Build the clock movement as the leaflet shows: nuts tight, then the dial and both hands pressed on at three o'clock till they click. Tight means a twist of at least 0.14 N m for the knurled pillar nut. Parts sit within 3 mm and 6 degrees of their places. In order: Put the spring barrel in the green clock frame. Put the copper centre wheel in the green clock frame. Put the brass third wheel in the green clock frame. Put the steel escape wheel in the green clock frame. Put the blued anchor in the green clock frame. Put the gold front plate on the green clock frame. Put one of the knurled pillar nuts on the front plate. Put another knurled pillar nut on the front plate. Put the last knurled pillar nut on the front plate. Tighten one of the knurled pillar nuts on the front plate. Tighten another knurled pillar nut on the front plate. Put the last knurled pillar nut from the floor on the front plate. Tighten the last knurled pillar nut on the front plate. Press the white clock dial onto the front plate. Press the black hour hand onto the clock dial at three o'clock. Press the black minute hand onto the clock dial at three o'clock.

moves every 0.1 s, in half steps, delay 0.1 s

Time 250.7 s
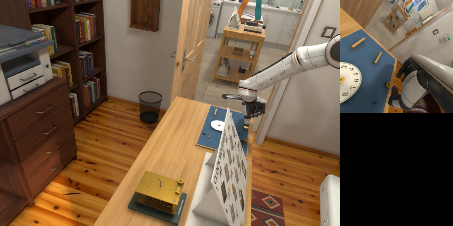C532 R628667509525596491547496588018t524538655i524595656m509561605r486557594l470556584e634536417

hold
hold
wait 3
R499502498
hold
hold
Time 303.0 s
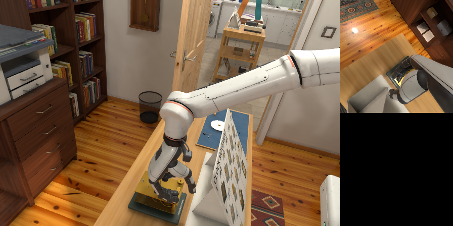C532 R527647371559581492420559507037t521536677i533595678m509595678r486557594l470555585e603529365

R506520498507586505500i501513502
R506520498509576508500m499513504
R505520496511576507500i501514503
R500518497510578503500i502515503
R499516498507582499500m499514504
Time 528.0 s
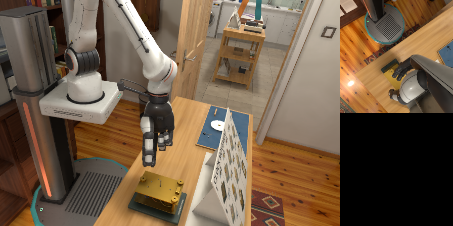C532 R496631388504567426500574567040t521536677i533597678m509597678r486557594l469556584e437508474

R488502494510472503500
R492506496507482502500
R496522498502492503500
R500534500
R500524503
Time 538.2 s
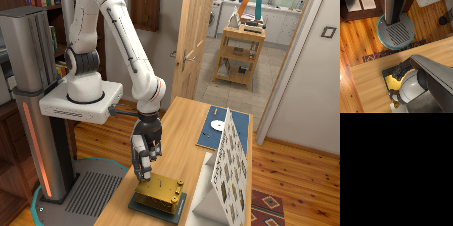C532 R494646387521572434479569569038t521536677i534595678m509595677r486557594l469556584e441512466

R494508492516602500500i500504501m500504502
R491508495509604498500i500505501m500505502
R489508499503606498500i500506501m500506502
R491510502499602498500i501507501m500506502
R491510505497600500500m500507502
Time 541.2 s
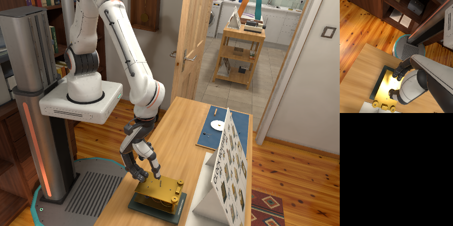C532 R498646387547582468431557545041t521536677i534598678m508598678r486557594l469556584e442514461

R495510497513566507500
Rm501506501
R495512504502502499500i501509501
Rm500504501
R497510505i501509501m500503501
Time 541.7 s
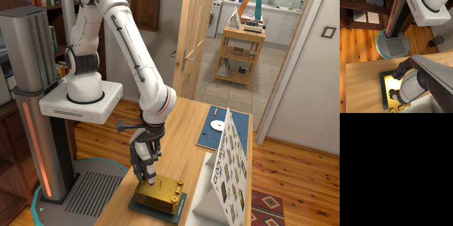C532 R496646385523588458458548577043t521536677i534599679m509602679r486557594l469556584e447518456

R497508505i501509501m500503501
R497496505m501502501
R497482505497496500500i501509501m501502501
R499482508492460493500i501506500m500498499
R499488511487418487500i500496499m499495498
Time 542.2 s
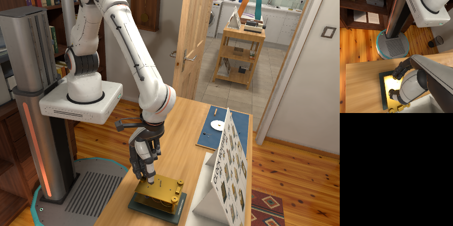C532 R496645386524588458457548576048t521536677i535606680m510603680r486557594l469556584e446517457

R497494512487404487500i499492499m499495498
R497496510491408489500i499492499
R498498507495410491500i499495499m500498500
R498498507499410496500
R499498506498408501500
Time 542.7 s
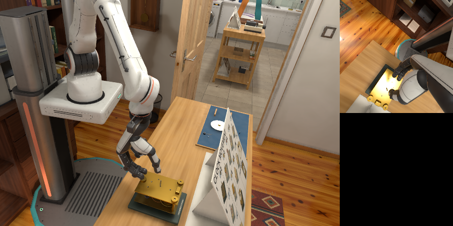C532 R498643390559580488422560518041t521536677i534598678m509598678r486557594l469556584e438512464

R498500504498408501500
R498500504500410500500
R497500505498410501500
R497498505498408501500
R497498505500408500500
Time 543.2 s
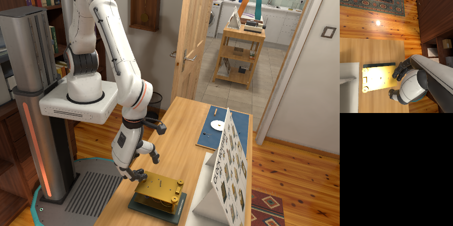C532 R497643393546580538437560450040t521536677i534598678m509597678r486557594l469556584e438513460

R495500504500406500500
R495500504499404498500
R494500502499406498500
R494498502499404498500
R494498502500402500500
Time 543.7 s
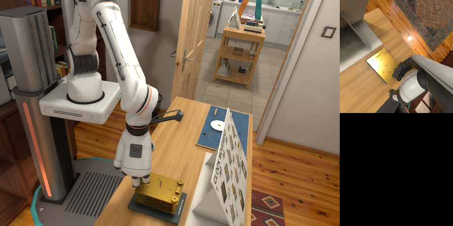C532 R493643395498580560502560420040t521536677i534598678m509597678r486557594l469556584e442516455

R496498501500402500500
R496500498499402498500
R494500499499402498500
R496498498502398499500
R498498497502396499500
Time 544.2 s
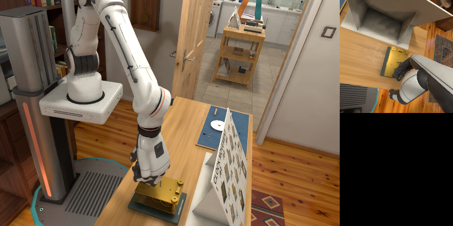C532 R489643393449580532566560456040t521536677i534598678m509597678r486557594l469556584e445518454

R498498497500396500500
R498498497500396500500
R499498496500398500500
R500498497501398502500
R500500497501400502500
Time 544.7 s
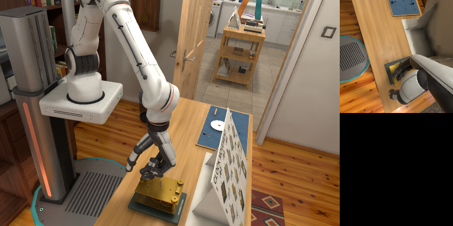C532 R489643389446580474573560532040t521536677i534598678m509597678r486557594l469556584e447517457

R502498496501402502500
R503498500498400501500
R502498503494396502500
R502502506487394503500
R501508507480398501500
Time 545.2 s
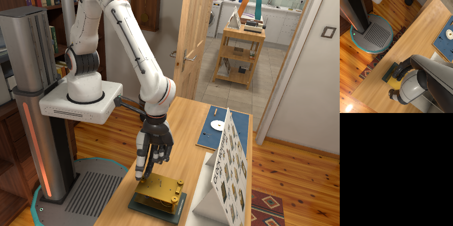C532 R492643386492578438512563577040t521536677i534598678m509597678r486557594l469556584e443514463

R499506508484432500500
R498500504494474499500
hold
R500500500
hold
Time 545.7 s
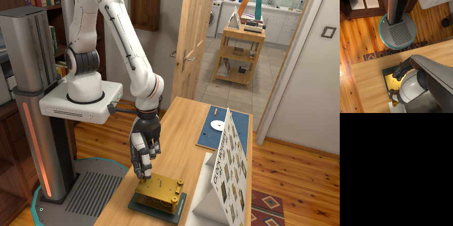C532 R494644387526571435475570566040t521536677i534598678m509597678r486557594l469556584e439510468

hold
R499512498501506502500
R499524496503518500500
R499520493511552501500
R498510491518588501500i500502501m500503501
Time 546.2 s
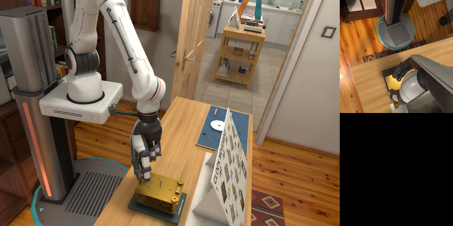C532 R494647387521572434479569569038t521536677i533595677m509594677r486557594l469556584e441512466

R495510491516604500500m501504501
R492510493509604498500i500505502m501505502
R490510497503604498500i501506502m501506503
R490508500499602498500i501507502m500507503
R490510503497600500500i501508502m500507503
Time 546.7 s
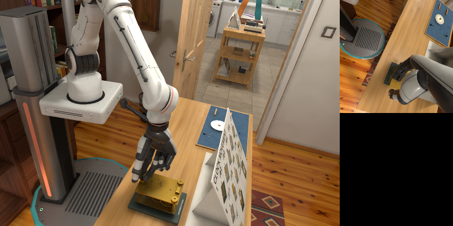C532 R491647387465580452547559565036t521536677i533593677m509594677r486557594l469556584e447518457

R488510504496600501500i501508502m500508503
R489510506496602501500i502509502
R491512507498604501500i502509501m500508503
R492512506498604501500i502510501
R493512508497604502500m499509503
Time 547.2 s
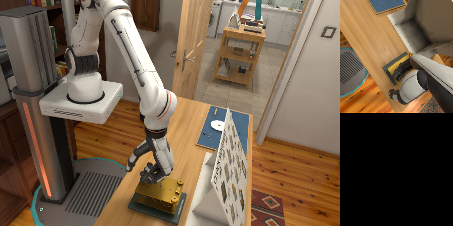C532 R489647391441580503580559497037t521536677i533594678m510595677r486557594l469556584e448520453

R497514505499604506500i501509501m499509502
R497514505501602504500
R497514505500600503500
R498512507499600506500i501511502m499511503
R498512507501600504500
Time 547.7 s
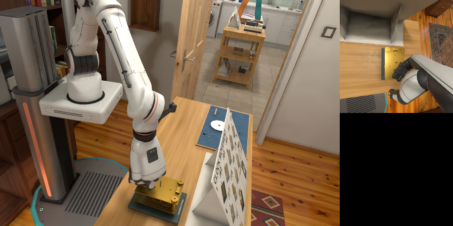C532 R491647395471581551542559431038t521536677i534595677m509595677r486557594l469556584e444519453

R498512504501598504500i501511502m499511503
R498512504502596503500m499512503
R500512503502596503500i501512503
R500512503504596505500i501512502m499512504
R498512501504596505500
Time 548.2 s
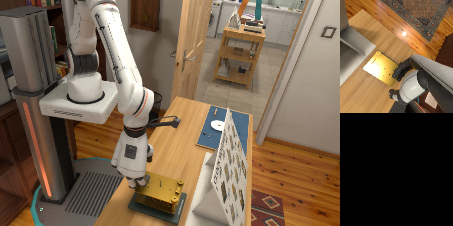C532 R496647395524580555470560425038t521536677i534595678m509596677r486557594l469556584e440515457

R498514501504592502500i501513502m500512504
R498514501504592502500
R498514501504592502500m500513504
R497514500504592502500i501513502
R497514500504592499500m501513504
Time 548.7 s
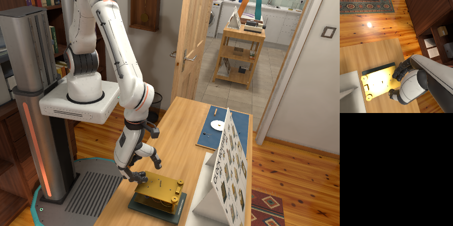C532 R498647391558580515423560477039t521536677i533596678m508596677r486557594l469556584e439513461

R497514500506590501500
R497512500507590505500i502513502m501513504
R498512497507590509500
R496510495513594513500
R493510495517594512500
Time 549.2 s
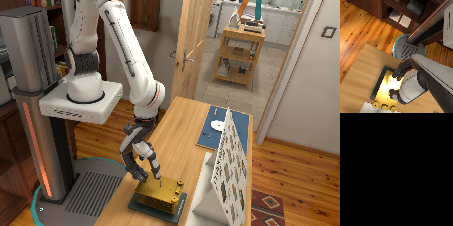C532 R498647387546582467432557546041t521536677i533597678m509598679r486557594l469556584e442514461

R493510498513564507500m501510502
R496510501507522502500i501511501
R497510505502504499500i501510501m501507502
hold
Ri501509501m500505501
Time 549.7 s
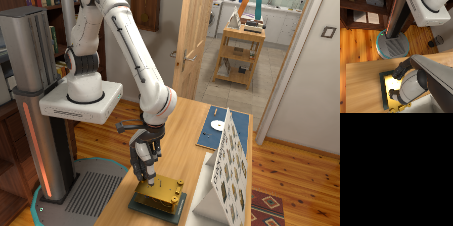C532 R496647385523588458458548577043t521536677i534599678m509601679r486557594l469556584e447518456

hold
R497498505m500504501
R497484505500496500500i501509501m500504501
R497482510492460493500i501506500m500501500
R499488511484418487500i500496500m500494499
